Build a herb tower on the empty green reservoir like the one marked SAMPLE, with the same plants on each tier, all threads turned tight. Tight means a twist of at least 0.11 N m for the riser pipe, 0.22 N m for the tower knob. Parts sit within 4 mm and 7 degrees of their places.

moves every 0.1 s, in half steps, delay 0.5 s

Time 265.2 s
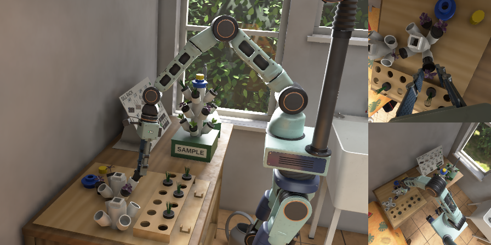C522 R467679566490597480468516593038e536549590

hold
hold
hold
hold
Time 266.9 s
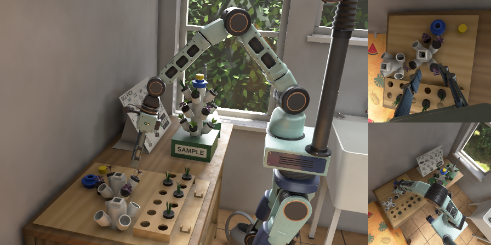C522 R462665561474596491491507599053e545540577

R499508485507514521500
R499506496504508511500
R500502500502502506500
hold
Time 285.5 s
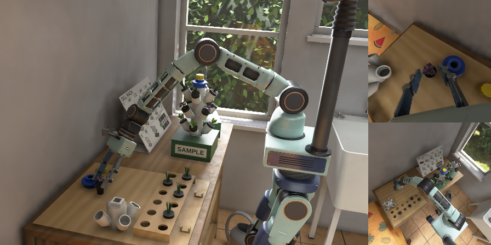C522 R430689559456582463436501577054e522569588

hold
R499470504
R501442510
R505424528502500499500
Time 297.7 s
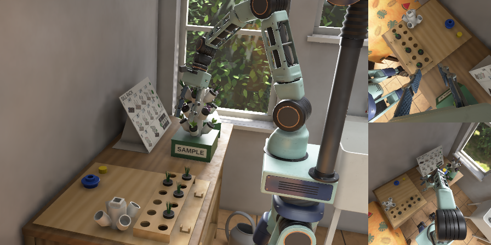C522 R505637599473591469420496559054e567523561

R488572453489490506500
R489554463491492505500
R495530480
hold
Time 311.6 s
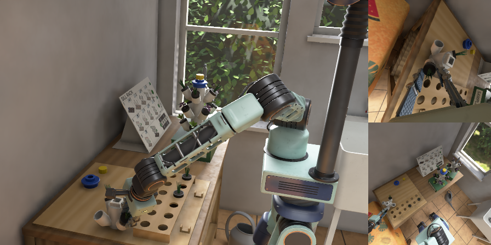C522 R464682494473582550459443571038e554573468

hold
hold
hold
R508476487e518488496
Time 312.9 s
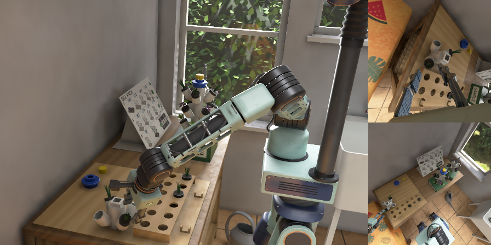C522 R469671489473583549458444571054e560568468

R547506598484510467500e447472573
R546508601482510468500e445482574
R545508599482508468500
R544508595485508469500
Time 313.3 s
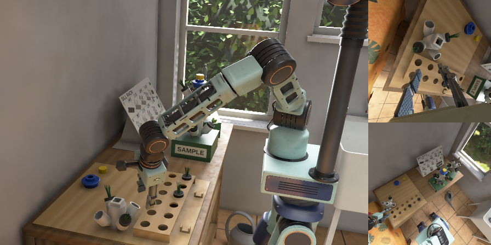C522 R479668506494591541453461579054e555554480

R539506582486508473500
R531506563490506478500
R516504535496504489500
R504502511
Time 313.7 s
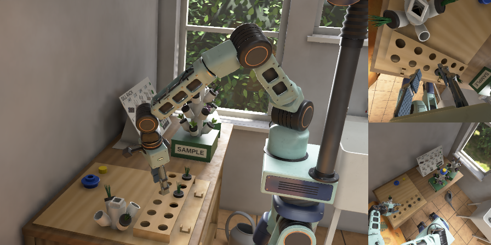C522 R489669527518594528452484586054e544547496

R500498500500500500500
hold
hold
hold
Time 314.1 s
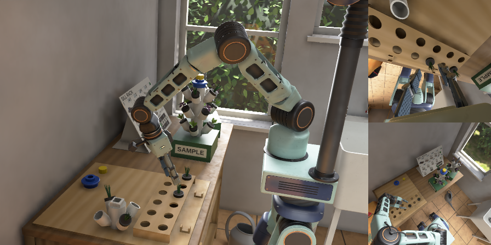C522 R496671543536591518455500589054e534548510

R510524505502500499500
R518550510e483522489
R524564513e480528490
R525562512
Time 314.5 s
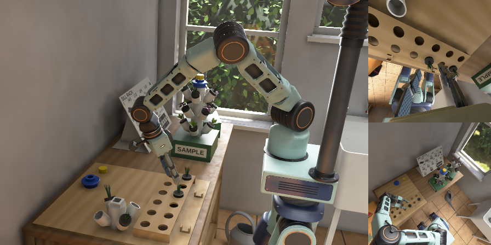C522 R496670544537591518455501589054e533548511

R521550512
R515536507
R508518504
hold
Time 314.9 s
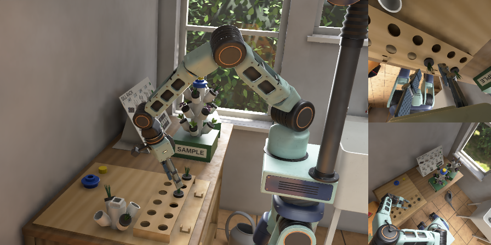C522 R499677545537591518455500589054e531550510

hold
R500500500500500500483
hold
hold
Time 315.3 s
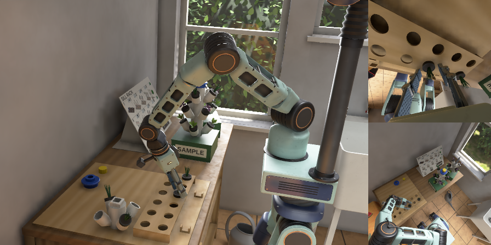C522 R503687547537591518455500589054e527555510

hold
R500500500500500500497
hold
hold
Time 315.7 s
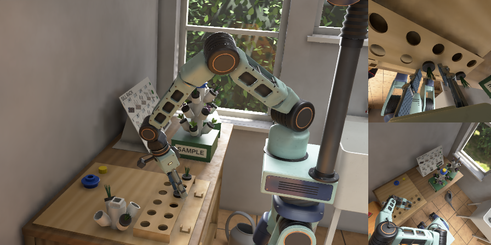C522 R503687547537591518455500589049e527556510

R500470500500500500496
R497440497499498503509
R485434488496498508500
R471444478493498515500
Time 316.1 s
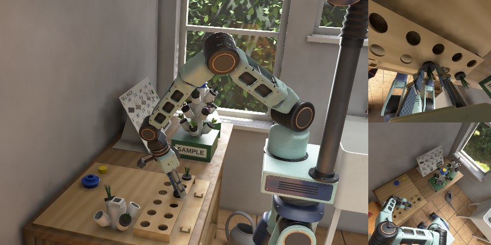C522 R503687547537591518455500589038e527556510

R457466466487498524500
R447486457483498529500e529468515
R442500455481496532500
R439506453482496534500
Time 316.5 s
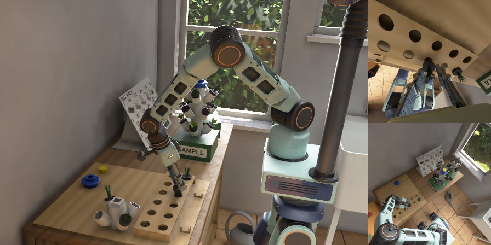C522 R503681547536592518454500589038e530551510

R439506453481498536500
R444504454480498534500
R450502460483496529500
R462502471486498522500
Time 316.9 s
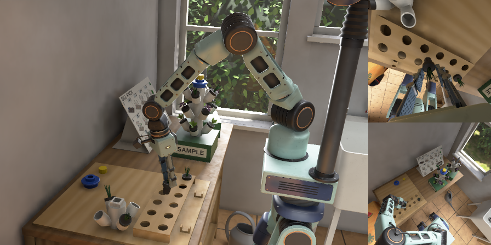C522 R493673539517598509453501588038e538542514

R478500484492500513500
R492500494
hold
hold
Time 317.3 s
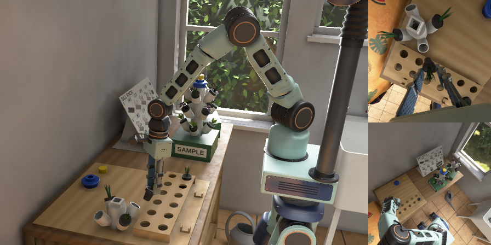C522 R480674529493600495450500587038e540538520

hold
R492512496499498498500
R483526489
R478532486
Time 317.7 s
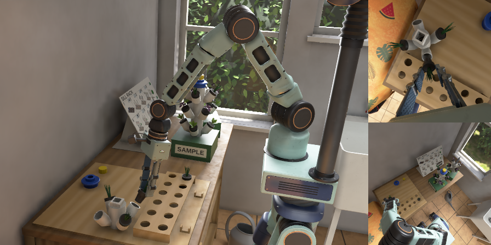C522 R476675526484598491450500586038e540537524

R479530488
R484524491
R489518493
R495510498
R498502501498500501516
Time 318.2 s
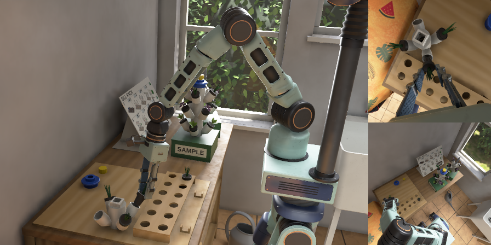C522 R474677524485598490449501586038e537539524

hold
hold
hold
hold
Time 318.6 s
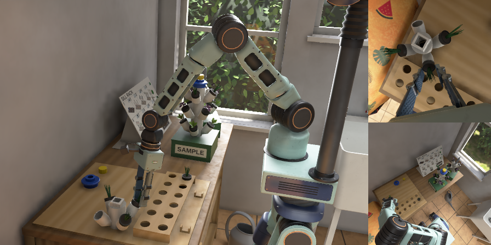C522 R471683522486598490449501586038e533543522

hold
R505476502
R508450506e535470490
R511434507e544464491
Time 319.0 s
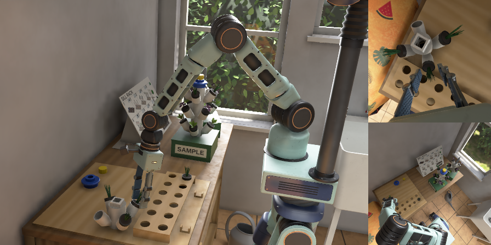C522 R470683522485598489449501586054e532544523

R514434510
R526444531499496503500
R539462550496492508500
R546480566495490510500
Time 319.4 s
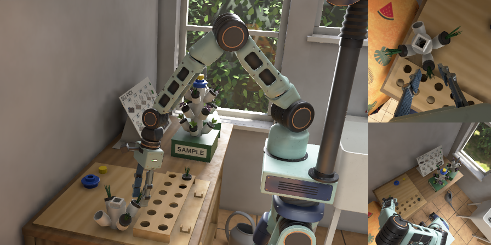C522 R471680523485598489449502586054e534542523

R554494575493488511500
R558504581491488512500
R559508585491488512500e524488581
R559510583491486510500
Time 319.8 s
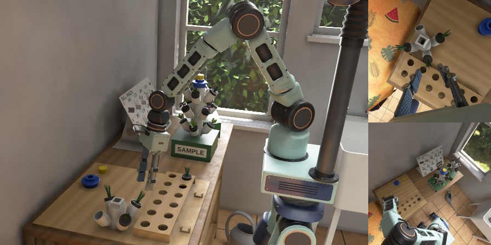C522 R476667528483598488447501585054e544534525

R558510581491486510500
R559510585489486512500
R559510583489486512500
R558512581491486512500
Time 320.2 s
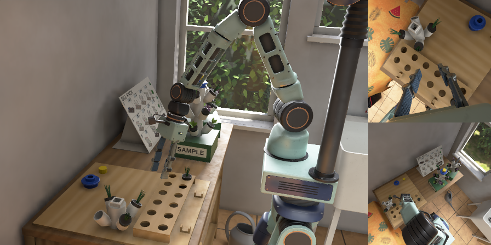C522 R486665542476595482441501581054e552527542

R557510584491486510500
R559510585489486510500e500524566
R558510581489486510500
R549508568492488507500
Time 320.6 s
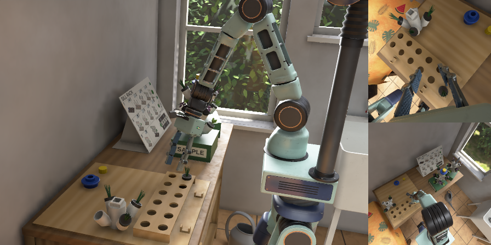C522 R500667562469590471433501574054e556526558

R538506555493492505500
R520504527497496503500
hold
hold
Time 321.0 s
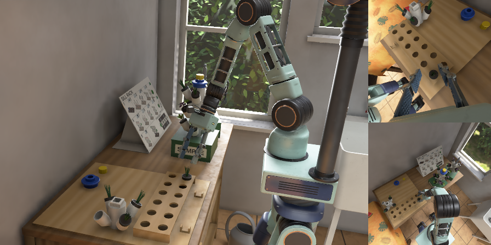C522 R513670580465585460425500567054e558530573

hold
hold
R493518492
R485536482
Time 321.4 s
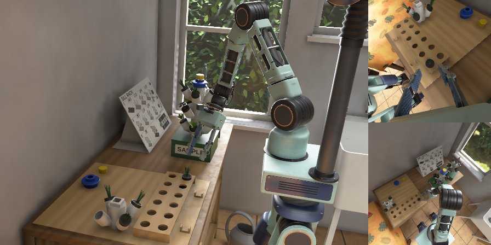C522 R519671590463581455422500563054e558535584

R479546476
R478546474
R478546474
R481544477
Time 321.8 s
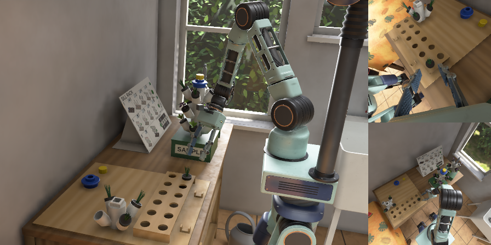C522 R519671589464582455422500563054e558535583

R485534482
R490522489
R494512494
hold
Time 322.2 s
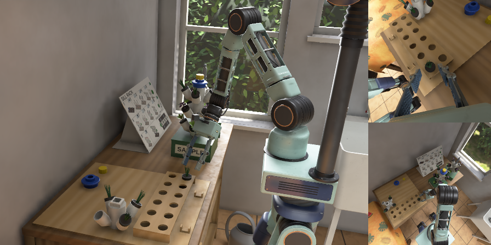C522 R515680584464582455422500563054e553540588

hold
R502498499500500500483
hold
R500500500
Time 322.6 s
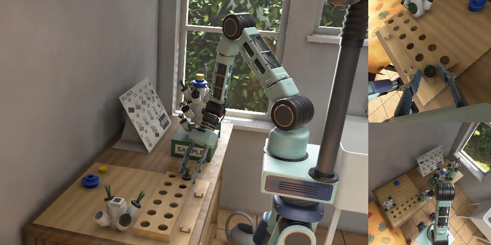C522 R512687580464582455422500563054e549546591

hold
R500500500500500500497
hold
hold
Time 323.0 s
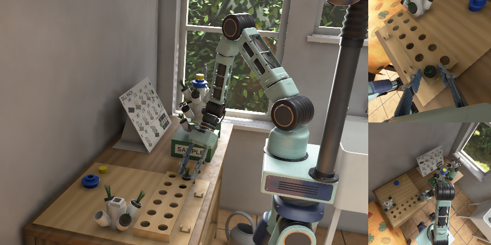C522 R512688580464582455422500563048e549546591

R500474500
R497444499500500500496e514458455
R488430489503502497508e517446435
R474432473504502494500
R456442458506504492500
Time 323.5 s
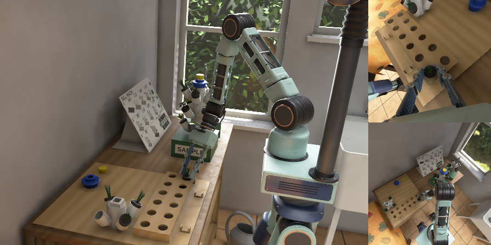C522 R512688580464582455422500563038e549546591

R442452444507508489500
R433464436509510488500
R430468433509510488500
R429472431509510488500
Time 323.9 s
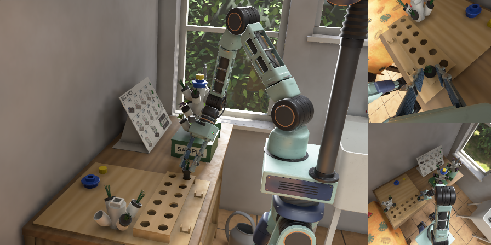C522 R511678579464582456423500563038e552538583

R429476431509510490500
R426478428509510490500
R426482428509510490500
R426486428509508490500
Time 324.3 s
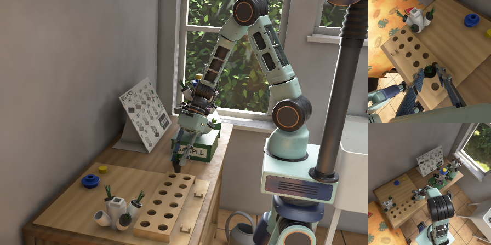C522 R499667568469588463426502567038e554530566

R428488428509508490500
R430490427507508491500
R430494427507508491500e459532430
R428498428507508491500e456538429
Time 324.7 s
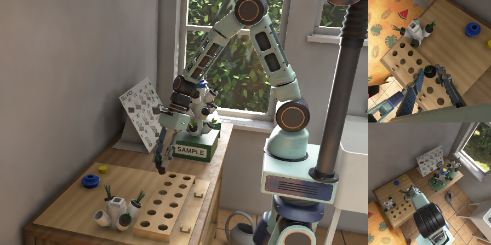C522 R484662553475593472431503572038e551528552

R429500425508508493500e457544437
R427502426508508493500
R429506425508506493500
R430512427510506492500
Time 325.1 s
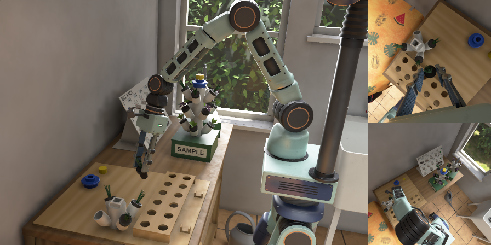C522 R468659537482596480435504576038e544532538

R430520427510508492500
R434534432509508490500
R438548439509508490500
R458556458506508492500
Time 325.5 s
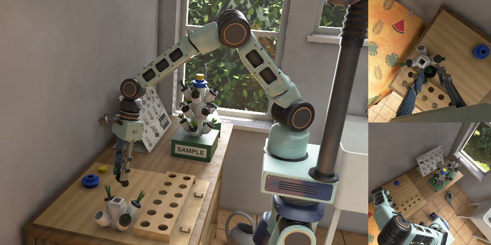C522 R452659521488598487440503580038e534542524

R478552478504506494500
R491530493
hold
R500498500
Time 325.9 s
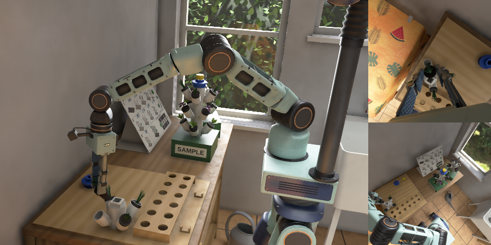C522 R438663506496600496445501583038e522560513

hold
hold
hold
R508512506
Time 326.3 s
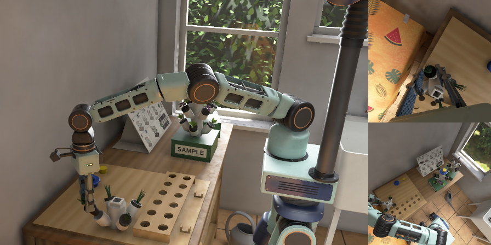C522 R432674500501600501448500586038e514578510

R516526509497502499500
R518532511
R517528511500500500500
R516524509
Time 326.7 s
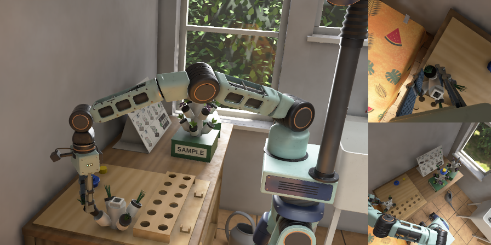C522 R432674500501600500448500586038e514577510

R513516506
R506508504
R501504502500500500516
hold
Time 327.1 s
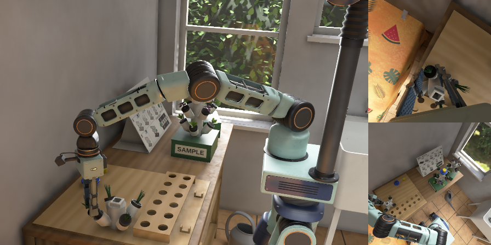C522 R435679502501600499449501586038e515576510

R500500500
hold
hold
hold
